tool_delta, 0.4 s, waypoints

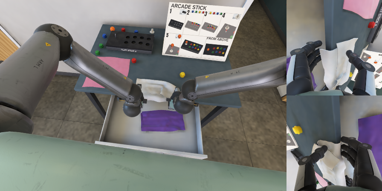R 176 674 370, 8 82 57, -12 58 -81, 36, tips 0 -28 145, 23 26 147, 0 26 147, -23 26 147. L -24 679 399, 10 71 70, 12 -70 70, 65, tips 0 42 145, 23 -40 147, 0 -40 147, -23 -41 146. Base. Head 8 60. Camera 1476, 0 87 50, 100 0 0

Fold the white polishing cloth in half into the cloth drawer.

R500501502500500500501t500500500i500500500m500500500r500500500 L500501498500500500496t500497500i500503500m500503500r500504500 B500500500 E500499
